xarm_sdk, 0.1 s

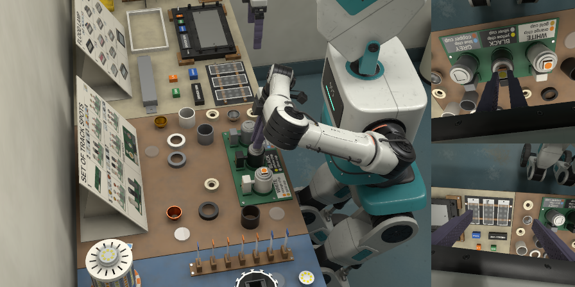R 310 -370 268, 0 0 -100, 0 100 0, 128. L 342 -31 112, 21 2 -98, -9 100 0, 18. Base. Camera 571 1162 1422, -6 -67 -74, -100 9 0
right.set_servo_cartesian([309.8, -369.6, 267.9, -180.0, 0.0, -180.0])
right.set_gripper_position(850)
left.set_servo_cartesian([341.7, -31.1, 112.0, 180.0, 12.1, -175.1])
left.set_gripper_position(122)
base.move(0.0, 0.0, 0.0)

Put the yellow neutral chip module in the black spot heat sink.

right.set_servo_cartesian([309.9, -369.4, 267.9, -180.0, 0.0, -180.0])
left.set_servo_cartesian([343.0, -31.7, 103.0, 180.0, 12.1, -175.3])
left.set_gripper_position(82)
